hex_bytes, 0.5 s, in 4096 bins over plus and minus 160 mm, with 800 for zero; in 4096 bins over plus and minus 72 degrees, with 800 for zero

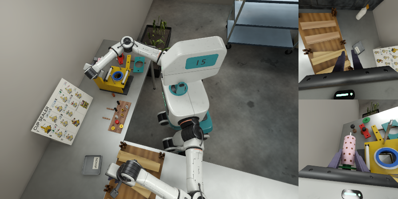R -492 992 810, -19 66 72, 83 50 -23, 48. L -261 902 28, -50 86 -9, -82 -44 37, 25. Base. Camera 1209, -8 89 46, 100 9 0

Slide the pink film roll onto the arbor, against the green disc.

7F48028077FF7FA7FE84C800800800800800800CD3800800800
